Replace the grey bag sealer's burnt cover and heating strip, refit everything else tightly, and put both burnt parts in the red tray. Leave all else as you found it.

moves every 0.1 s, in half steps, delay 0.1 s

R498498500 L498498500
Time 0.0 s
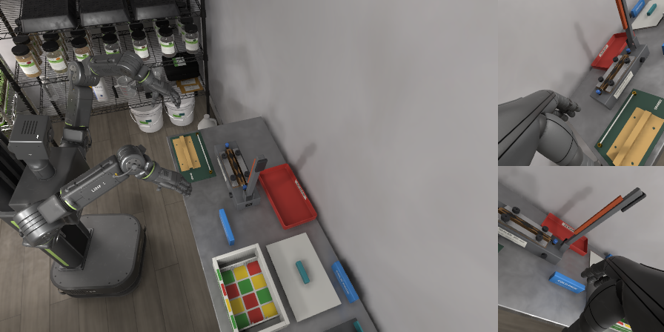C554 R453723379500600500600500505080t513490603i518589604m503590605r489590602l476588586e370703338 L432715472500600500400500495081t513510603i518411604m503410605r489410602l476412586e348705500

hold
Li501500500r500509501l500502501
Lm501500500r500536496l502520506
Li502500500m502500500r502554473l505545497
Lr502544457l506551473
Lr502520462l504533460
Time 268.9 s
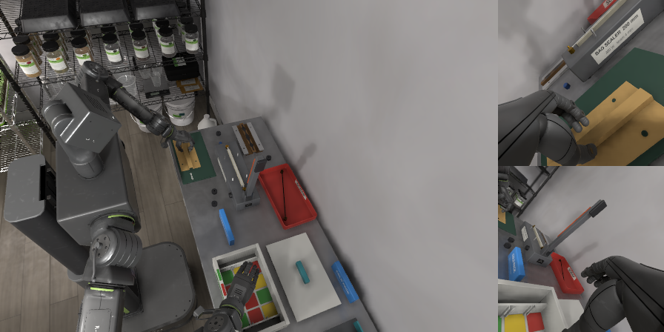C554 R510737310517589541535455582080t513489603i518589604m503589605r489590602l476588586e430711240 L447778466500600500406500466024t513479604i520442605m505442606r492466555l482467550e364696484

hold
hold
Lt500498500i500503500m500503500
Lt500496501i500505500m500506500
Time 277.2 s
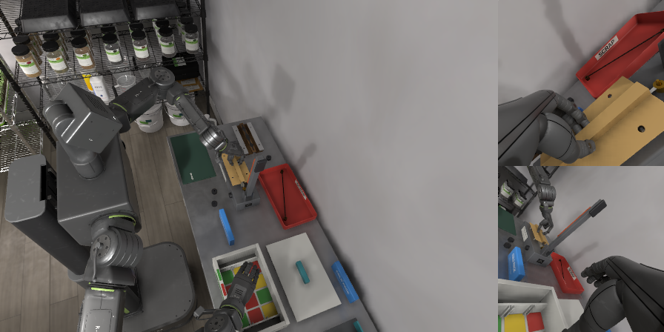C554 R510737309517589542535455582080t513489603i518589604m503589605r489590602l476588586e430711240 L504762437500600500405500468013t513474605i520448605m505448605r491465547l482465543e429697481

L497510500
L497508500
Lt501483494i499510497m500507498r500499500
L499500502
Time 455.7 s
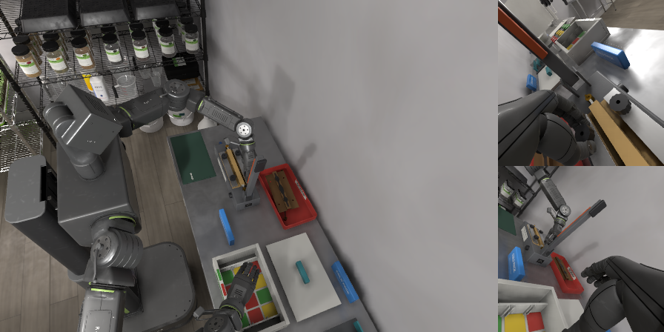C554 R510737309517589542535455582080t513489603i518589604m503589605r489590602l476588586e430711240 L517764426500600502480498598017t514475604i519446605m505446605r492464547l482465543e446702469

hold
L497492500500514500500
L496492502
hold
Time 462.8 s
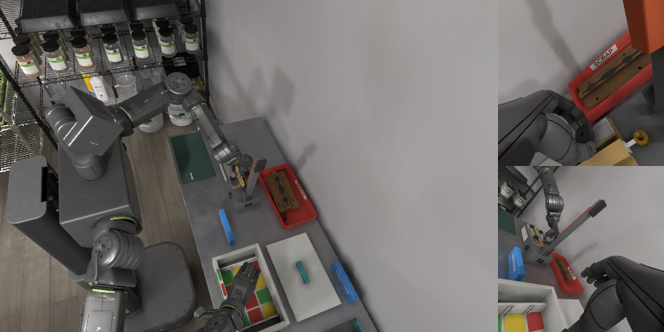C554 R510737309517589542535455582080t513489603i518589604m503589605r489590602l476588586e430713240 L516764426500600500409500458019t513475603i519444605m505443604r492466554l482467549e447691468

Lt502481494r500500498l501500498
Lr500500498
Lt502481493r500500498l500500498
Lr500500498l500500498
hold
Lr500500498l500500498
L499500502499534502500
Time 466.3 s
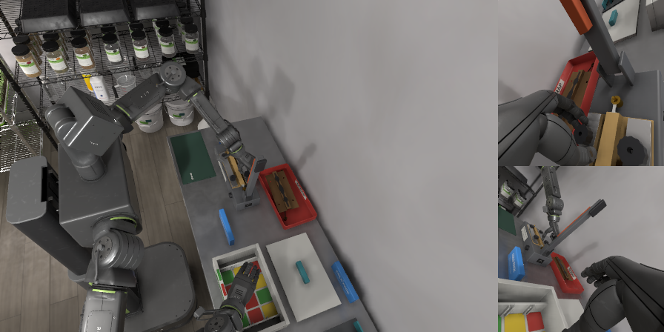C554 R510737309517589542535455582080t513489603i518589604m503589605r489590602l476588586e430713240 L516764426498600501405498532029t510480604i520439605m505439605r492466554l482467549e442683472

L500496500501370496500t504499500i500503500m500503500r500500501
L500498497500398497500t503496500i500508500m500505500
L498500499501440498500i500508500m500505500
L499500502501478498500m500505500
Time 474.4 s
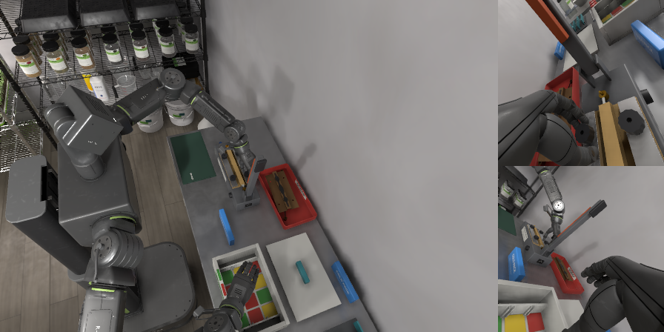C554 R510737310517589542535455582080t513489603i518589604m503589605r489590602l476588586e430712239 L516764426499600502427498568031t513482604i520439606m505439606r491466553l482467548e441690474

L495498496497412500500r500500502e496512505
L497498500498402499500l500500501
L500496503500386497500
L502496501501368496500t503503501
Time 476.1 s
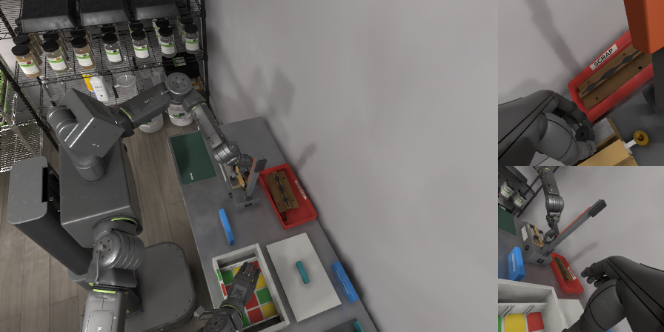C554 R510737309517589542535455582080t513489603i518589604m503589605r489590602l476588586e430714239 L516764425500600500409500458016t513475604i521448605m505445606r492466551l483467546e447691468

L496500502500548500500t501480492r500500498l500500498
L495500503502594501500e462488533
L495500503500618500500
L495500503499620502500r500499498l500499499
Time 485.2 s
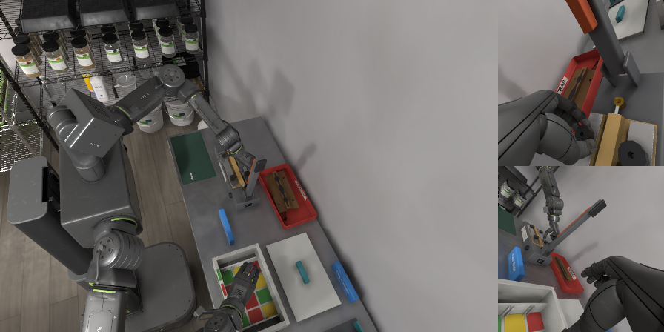C554 R510737309517589542535455582080t513489603i518589604m503589605r489590602l476588586e430714239 L516764426498600501408498539016t514473604i520446605m505444605r492466548l482466544e440687474

L500498503498592499500
L499500504498608499500
L499500504497630500500
L500500503497646500500e566568438
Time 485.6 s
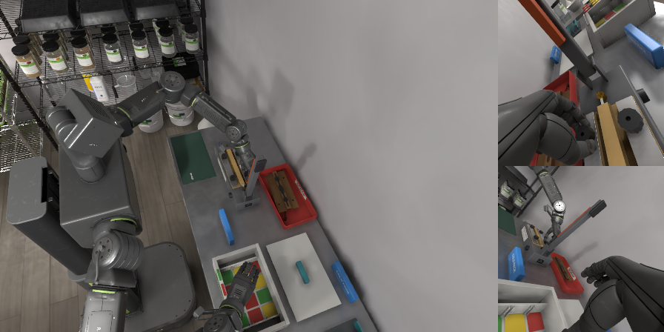C554 R510737309517589542535455582080t513489603i518589604m503589605r489590602l476588586e430714239 L516764426499600502443498582016t514474604i520446605m505445605r491465547l482466543e440695474

L499498502494648500500t498485495i499508498m500509497r500499500l500499500e588542412
L499498502494610500500t499494498i500503499m500504499l500499500
Lt500501500i500499500m500499500r500501500l500501500
L497498500t500501500r500501500l500501500
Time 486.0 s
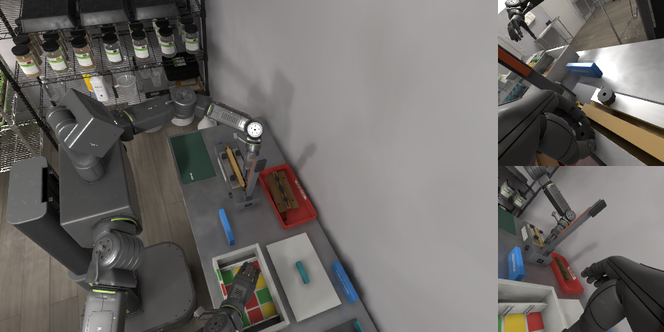C554 R510737309517589541535455582080t513489603i518589604m503589605r489590602l476588586e430714239 L517764426500600500515500599017t515475604i520445605m505445605r492464547l482465543e451704463

L497498500500498500500t499502500i499498500m500498500
L497498500501456498500t499502500i500498500m500498500e476490532
L497500500501408498500t499505500i500496500m500496500r500500501l501500501
L496498502501370498500t498506500i500496500l501501503e426458578
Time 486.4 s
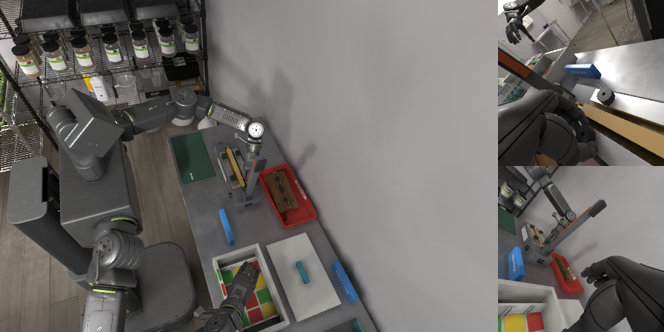C554 R510737309517589542535455582080t513489603i518589604m503589605r489590602l476588586e430714239 L517764426500600501507499600022t515477604i520443605m505442605r492466547l482466543e452704463

L494498500498356499500i500497500r500501505
L496494499497370497500l500501505e454420539
L495496496495392496500
L495496496497412497500r500500502
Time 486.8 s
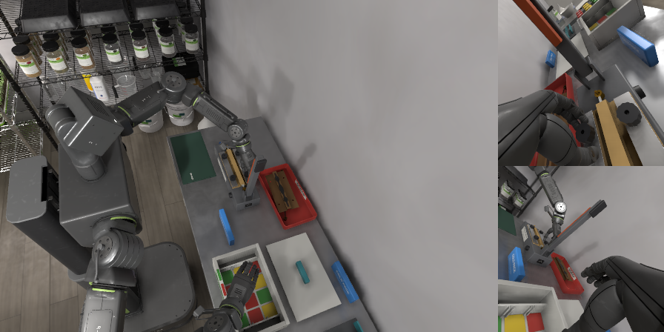C554 R510737310517589542535455582080t513489603i518589604m503589605r489590602l476588586e430713239 L516764426499600502435498576031t513482604i520439605m505439605r492467552l482467548e441695474

L494498498497420500500r500500502e510420479
L493498496497418500500l500500501e502476494
L496498499498410499500r500500502e494532510
L500496500500400497500
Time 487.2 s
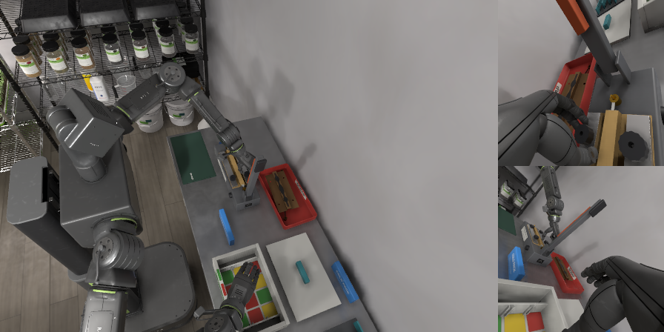C554 R510737309517589542535455582080t513489603i518589604m503589605r489590602l476588586e430714239 L516764426498600501408498538030t511481604i520439605m505439605r492467554l482467549e441683472

L502496501500382497500t503502501
L501498498500370497500t503501501i500502500m500502500e544536467
L500498497500398497500t502496501i500507500m500508500
L500500500503440497500t501497500i500504500m500503500
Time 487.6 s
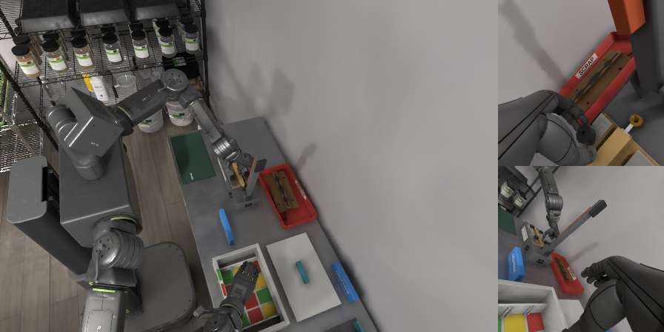C554 R510737310517589541535455582080t513489603i518589604m503589605r489590602l476588586e430714239 L516764426499600499404499473028t512481604i520440605m505440605r492467555l482467550e443690472

Lt501492499i499503500m500503499r500499499
Lt502486496i499505498m500506497r500500498l501500498
Lt502486496r500500497
L497498503500500500500t501487496
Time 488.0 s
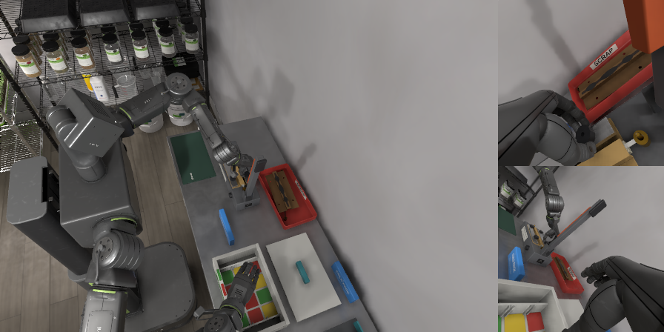C554 R510737309517589542535455582080t513489603i518589604m503589605r489590602l476588586e430713239 L516764426500600500410500457018t513475604i520445605m505444604r492466554l482467549e447692468

Lt501486496i499506499m500506498r500500498l501500498
Lt501484494i499507498m500507497r500500498
Lt501483494m500508497r500500498l500500498
Lt500480494i499509498m500510497r500500498l500500498
Lr500500498
Lt500481493r500499498l500499498
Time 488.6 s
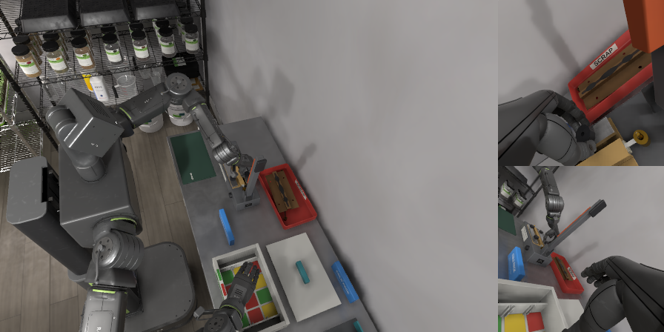C554 R510737309517589542535455582080t513489603i518589604m503589605r489590602l476588586e430713239 L516764426500600500410500457017t514475604i520445605m505445604r492467550l482467546e447692468

L497500503500522500500
L497500503500566500500
L496500502499604502500e455484538
L495500503499624502500t500480493i499508497r500499499l500499499
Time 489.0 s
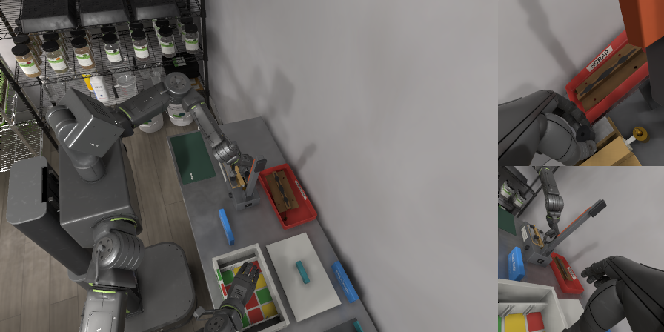C554 R510737309517589542535455582080t513489603i518589604m503589605r489590602l476588586e430713239 L516764426499600500405500468017t513475604i520446605m506445605r492466548l482466544e445692470

L495500503497624500500e480460512
L497500503498612499500
L500498503498600496500e495516506
L500498503498594496500t501483493m499512495r499499499
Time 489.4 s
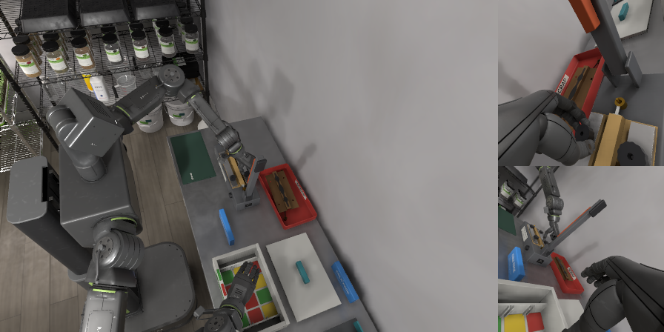C554 R510737309517589542535455582080t513489603i518589604m503589605r489590602l476588586e430713239 L516764426498600501407498537016t513473604i520445605m506444605r492465548l482465543e440686473

L502500504498606499500
L500500503497624500500
L500500503497638500500t500481493m500510496e549576455
L499498502494642500500t499484495i499508498m500508497
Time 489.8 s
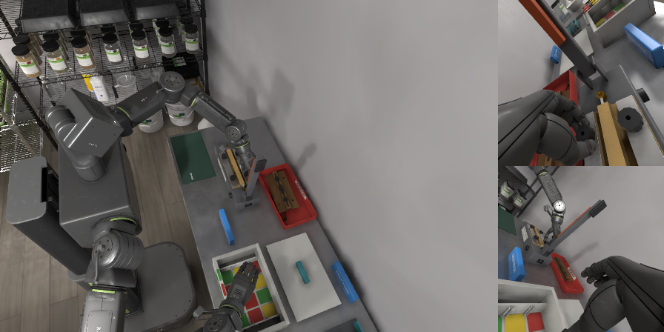C554 R510737309517589542535455582080t513489603i518589604m503589605r489590602l476588586e430714239 L516764426499600503444497583017t514474604i520445605m505445604r491464547l482465543e441698474

L498498499496608499500t499493498i499503499m500504499
L498498499496562499500t500501500i499500500m499500500
Lt500501500i500499500m500499500
L497498500500502500500t500501500i500498500m500498500
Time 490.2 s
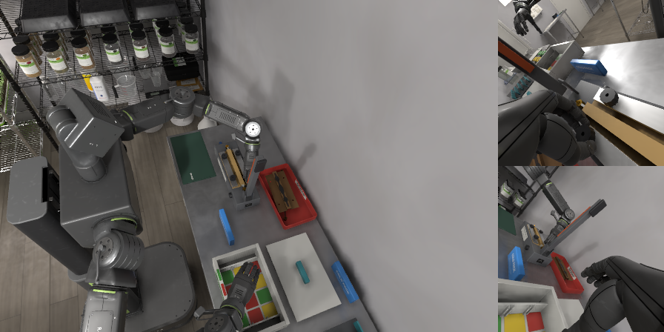C554 R510737309517589541535455582080t513489603i518589604m503589605r489590602l476588586e430714239 L517764426500600500506500600019t514476604i520445605m505445605r491464547l482465543e450705465

L497500500500464500500t500501500i500498500m500498500e481488523
L497500500500420500500t500503500i500497500m500496500
L496500502500382500500i500498500m500498500
L494498500500366500500t499503500r500500501l500500501e441436557
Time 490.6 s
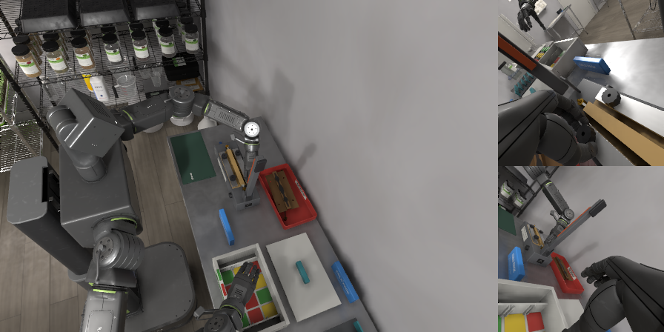C554 R510737309517589542535455582080t513489603i518589604m503589605r489590602l476588586e430714239 L517764426500600501491499600024t514478604i520442605m505442605r491464547l482465543e448704467

L494496500498372499500t499503500i500499500m500499500r500501503l500500502
L495494496498388496500l500501502
L495496496497404497500t499502500i500499500r500501505l501502505e501424493
L494498495496406499500i500499500l500501503e500474497
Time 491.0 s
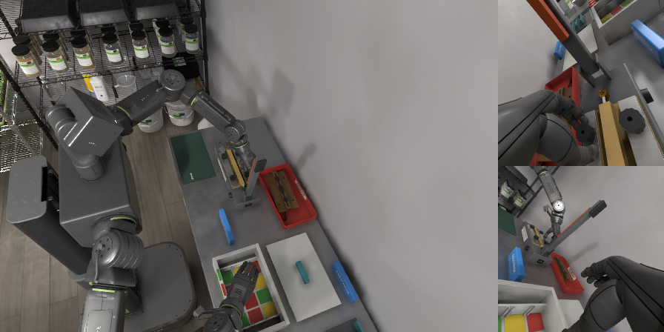C554 R510737310517589542535455582080t513489603i518589604m503589605r489590602l476588586e430713239 L516764427499600502426498567029t514481604i520440605m505440605r491465549l481465544e440691474

L494498498497398500500r500500503e496516505
L500496500500398497500t499497500i500503500m500503500r500501503l500500503
L502494501500426494500t502493501i500509500m500509500
Lt503500501i500501500m500501500
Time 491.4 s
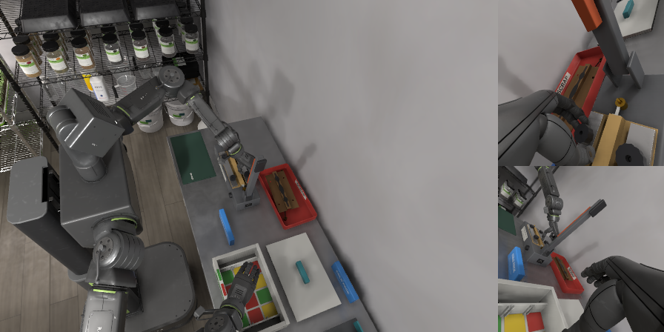C554 R510737310517589541535455582080t513489603i518589604m503589605r489590602l476588586e430714239 L516764426498600500402498518027t510479603i520440605m505440605r491466554l481467548e440689474

Lt502492498i499503499m500503499r500500499l501500499
Lt502485495i499505498m500506497r500500497l501500498
Lt502482494i499509498m500509497
Lt501487496i499506499m500507498r500500498l501500498
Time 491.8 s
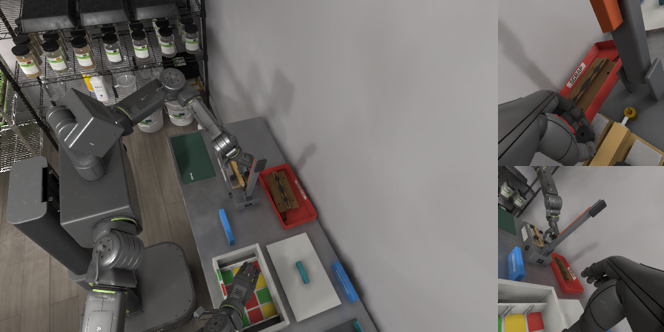C554 R510737309517589542535455582080t513489603i518589604m503589605r489590602l476588586e430714239 L516764426500600500400500501019t513475604i520444604m505444605r491467554l482467549e441691474

Lr500500498l501500498
Lr500500498
Lr500500498l500500498
Lr500500498l500500498
hold
L497500503500512500500t501481494i499508498m500509497r500499498l500499498
L497500503502544501500t502476490i499511496m499512495
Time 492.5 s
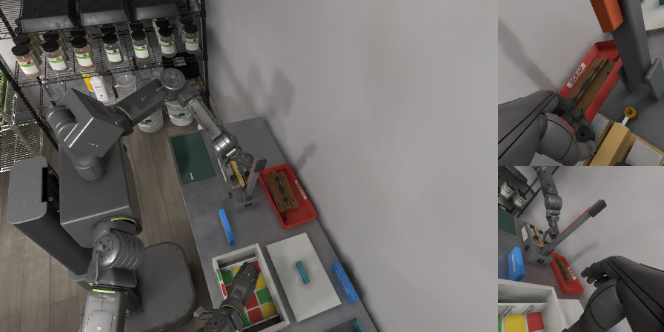C554 R510737309517589542535455582080t513489603i518589604m503589605r489590602l476588586e430714239 L516764426500600500400500501018t513475604i519445605m505445605r492467550l482467545e441691474

L495500503500576503500t502474489i499512496
L496500505499594502500t502471487i498514495m499514494r500499499l500499499
L499500504498596499500t502469484i498516494m500516492
Re504500501 L502500504500594497500t503468483i498517493m500518491r500499499e492560509
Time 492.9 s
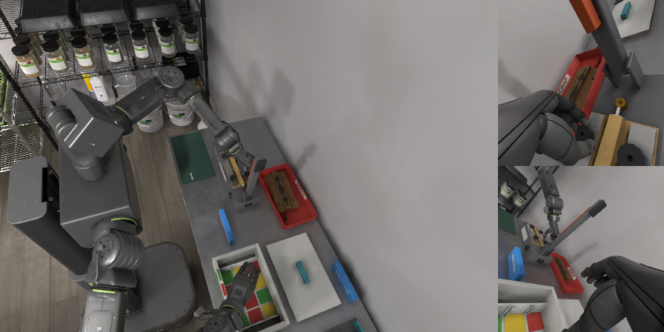C554 R510737309517589542535455582080t513489603i518589604m503589605r489590602l476588586e430714239 L516764426498600501406498535016t514473603i520445605m504445605r492466548l482466543e440689474

L502498504500598497500m500517492r500499499e496604505
L500500506498616499500i497516494
L502500504497624500500r499499500
L502498501496594499500
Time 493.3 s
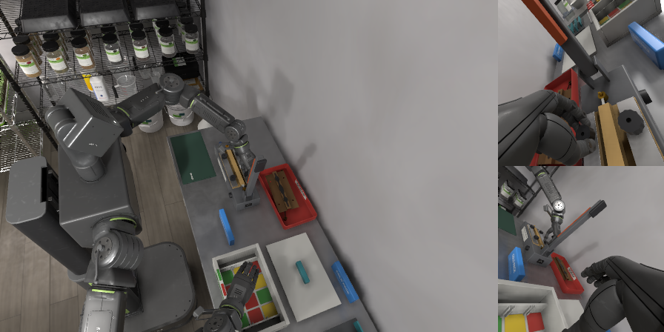C554 R510737309517589541535455582080t513489603i518589604m503589605r489590602l476588586e430713239 L516764426499600502440498580015t514473604i521446604m506445604r492465547l482465543e439701475

L500498500496552499500
hold
Lt499468483
hold
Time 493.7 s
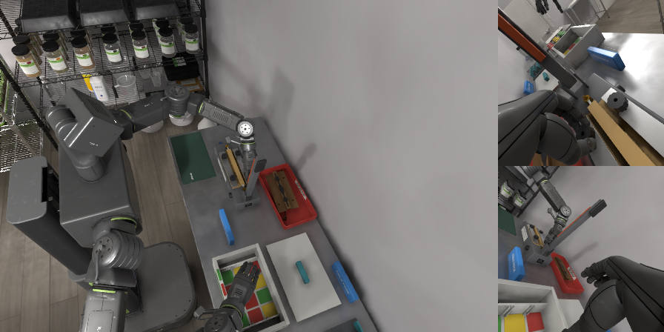C554 R510737310517589541535455582080t513489603i518589604m503589605r489590602l476588586e430713239 L516764426500600500477500597015t516473603i520445605m505445605r491464547l482465543e444707470

hold
L502498501500530500500
L502500501500560500500
L501500498500578500500e559500440
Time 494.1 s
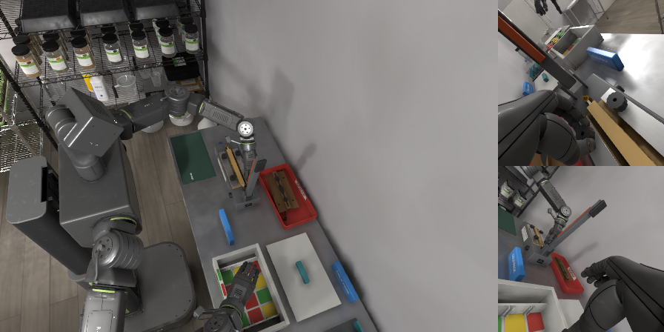C554 R510737309517589542535455582080t513489603i518589604m503589605r489590602l476588586e430713239 L516764426500600500480500598015t514473603i520445605m505445605r491464547l482465543e445707470

L500500497500580500500e564474434
L501500498500564500500t499483493i499509497m499509496e557456439
L498498499500540500500t500499500i500499500m500500501
Lt500501500m500499500
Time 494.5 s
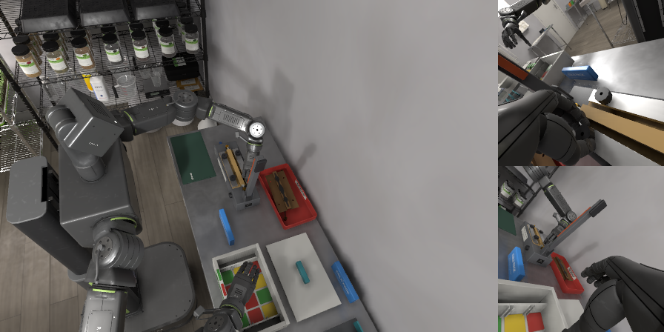C554 R510737310517589541535455582080t513489603i518589604m503589605r489590602l476588586e430714239 L517764426500600500523500597016t515474604i520446605m505445604r491464547l482465543e454704460

L497498500500504500500t499501500i500498500m501498500
Lt499500500i500498500m500497500
Lt499501499i500497500m500497500
Lt498506500i500495500m500495500r500500501l500501502
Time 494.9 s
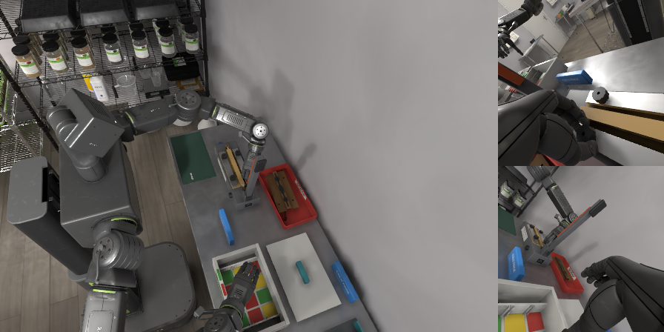C554 R510737309517589542535455582080t513489603i518589604m503589605r489590602l476588586e430714239 L517764426500600500530500595021t516476604i520443605m505443605r491464547l482465543e456702458

Lt497508500i500497500m500497500r500502505l501502503
Lt497505500r500501504l500501503
Lt499502500
Lr500500502l500500501
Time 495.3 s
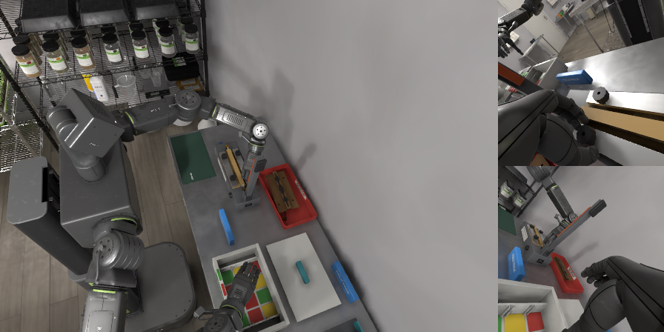C554 R510737309517589542535455582080t513489603i518589604m503589605r489590602l476588586e430714239 L517764426500600500530500595031t513483604i520439605m505439605r491466551l482467546e456702458

Ll500500501
hold
Lr500500502l501500501
Ll501500501
Ll501500501
Lr500500501l500500501
Lr500500501l500500501
Ll500500501
Lr500501501
hold
Ll501500501
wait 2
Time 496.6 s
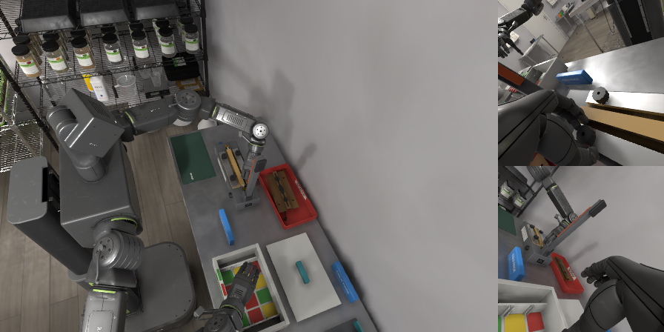C554 R510737309517589542535455582080t513489603i518589604m503589605r489590602l476588586e430714239 L517764426500600500530500595032t513483604i520439605m505439605r491467556l482467550e456702458

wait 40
L496500502500460500500e476486532
L496500502501418498500
L496498502501386498500
Re501498498 L494496500498376499500e429456574
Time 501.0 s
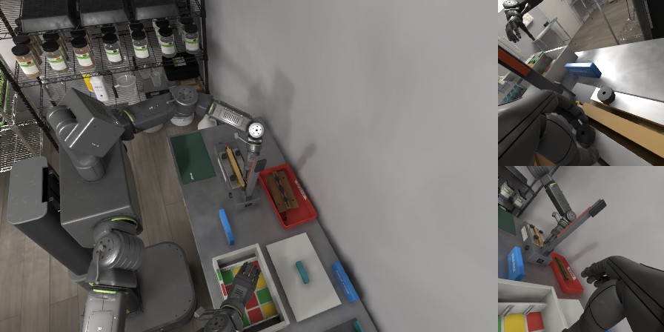C554 R510737309517589542535455582080t513489603i518589604m503589605r489590602l476588586e430713239 L517764426500600501504499600032t513483604i520439605m505439605r491467556l482467550e453700462

L494496498497374497500
L495496496497378497500e468410523
L495496496497402497500
L497496497497430497500
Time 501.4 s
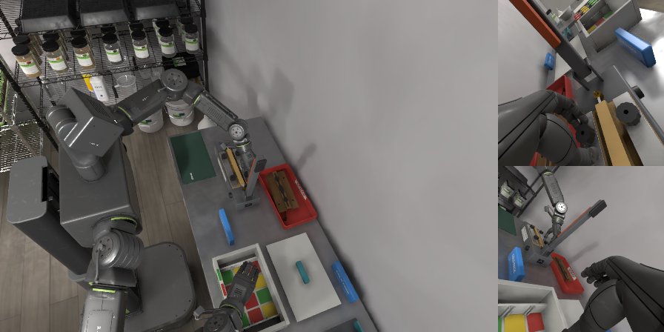C554 R510737310517589542535455582080t513489603i518589604m503589605r489590602l476588586e430713239 L516764426499600502437498578032t513483604i520439605m505439605r491467556l482467550e443691472

L496498499498452499500
L497498500498462499500
L496498502500464500500e524434450
L496498502499464502500e517452462
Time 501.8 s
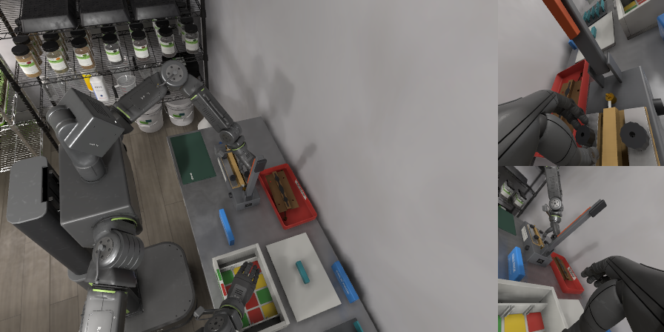C554 R510737309517589541535455582080t513489603i518589604m503589605r489590602l476588586e430713239 L516764426500600500417500556032t513483604i520439605m505439605r491467556l482467550e445676467

L494500498500458503500e502492494
L495500496499440502500e481554541
L498500499500420497500e471596562
L503496505500424494500t503497501i500505500m500506500e477596552
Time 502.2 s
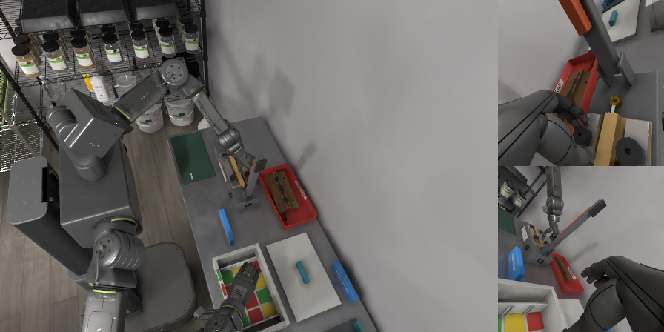C554 R510737309517589542535455582080t513489603i518589604m503589605r489590602l476588586e430713239 L515764425498600500405498532028t509480603i520439605m505439605r491467556l482467550e446673465

L502494507t504493501i500510500m500511500
Lt503499501i499501500m500501500
Lt502492498i499502499m500503498r500499498l500500499
Lt502485495i499505498m499506496r500500497l500500498
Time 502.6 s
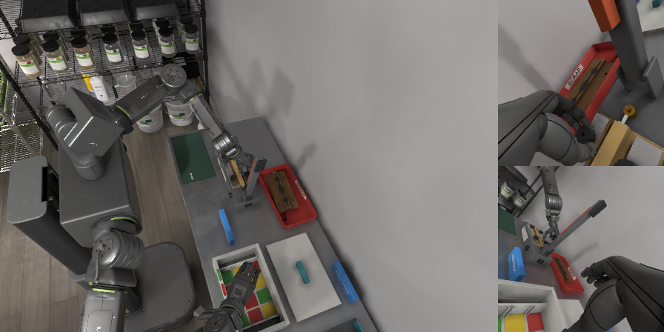C554 R510737309517589542535455582080t513489603i518589604m503589605r489590602l476588586e430713239 L516764426500600500400500505021t512477604i520444605m505443606r491467556l482467550e443684471

Lt502484495i499507498m500508497
Lt502484495i499508498m500508497r500500498l501500498
Lt501484495m500509497r500500498l501500498
Lt501488496i499505499m499507498r500500498
L499498502500508500500t501482494i499508498m499509497r500500498l500500498
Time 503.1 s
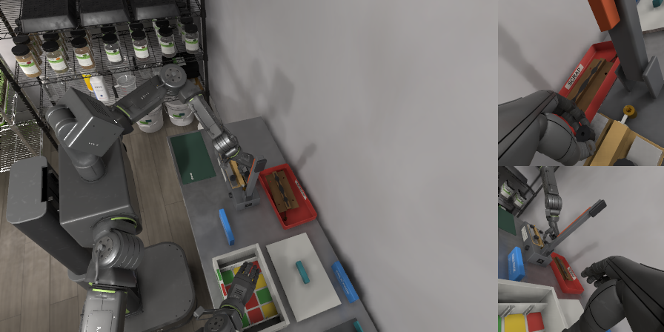C554 R510737309517589542535455582080t513489603i518589604m503589605r489590602l476588586e430713239 L516764426500600500400500505017t513474604i520445604m505444604r492466552l483467547e442685472

L496500502500532500500t502476491i499511497m499512496r500500498l500500498
L496500502500556500500t502476490r500500498
L495500503500572500500t502472487i498513495m500514494r500499498l500500498
L497500503500576500500t501475489i498513495r500499498l500499498e497496500
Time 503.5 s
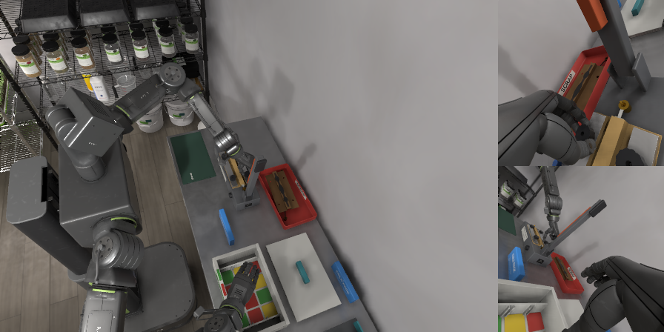C554 R510737309517589542535455582080t513489603i518589604m503589605r489590602l476588586e430713239 L516764426499600500403499525016t515473604i520445605m504445605r492467550l482467545e442683472

L500498503500576500500t500476489i498514495
L500498503500576500500t500472487i498516495m500515494r500499499
L497498503498578499500t499468484i497517494m500515493
L499500504498594499500t497470485i498516494m500514493r500499499l500499500
